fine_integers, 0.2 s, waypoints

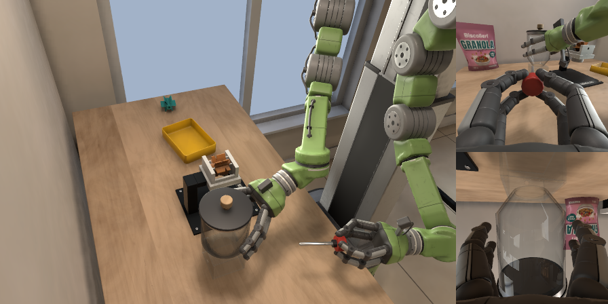R 618 239 897, 92 14 -38, -15 99 0, 126, tips 18 -74 147, 18 73 147, -18 74 147, -18 -74 147. L 389 363 869, 93 -36 0, -36 -93 0, 10, tips 20 13 145, 18 -13 146, -18 -10 145, -18 12 145. Base. Camera 848 670 1559, -34 -67 -66, -91 41 5
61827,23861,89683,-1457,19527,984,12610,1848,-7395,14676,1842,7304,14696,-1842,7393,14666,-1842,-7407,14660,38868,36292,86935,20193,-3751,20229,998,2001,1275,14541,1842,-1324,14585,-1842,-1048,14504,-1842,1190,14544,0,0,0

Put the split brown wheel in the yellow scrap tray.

61635,23801,89716,-1455,19529,981,12610,1847,-7384,14682,1842,7363,14617,-1842,7328,14631,-1842,-7358,14669,38872,36285,86944,20190,-3753,20234,0,1802,-465,13715,1842,1488,13076,-1842,1473,13092,-1842,-1449,13127,10,6,2
